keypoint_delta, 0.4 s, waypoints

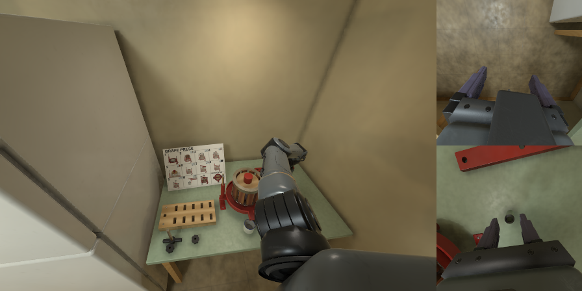R 428 791 679, -3 98 20, 99 1 12, 45. L -202 773 -231, 0 100 0, 8 0 100, 94. Base. Head -85 37. Camera 1624, 0 60 80, 100 0 0

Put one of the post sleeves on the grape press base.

R498553501503500500503499501 L500500500 B500500500 E500500
